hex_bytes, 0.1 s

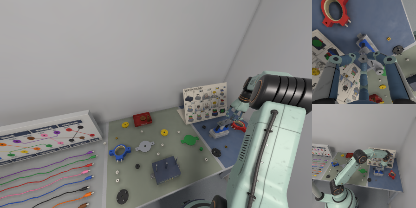R 526 530 494, 0 100 -1, -78 -1 -63, 20, tips 0 -20 146, 15 8 146, -14 7 146. Base. Camera 700, 0 64 77, 100 0 0

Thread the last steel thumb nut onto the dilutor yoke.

8007FF80E800800800F6E800800800800800800800800800800800800
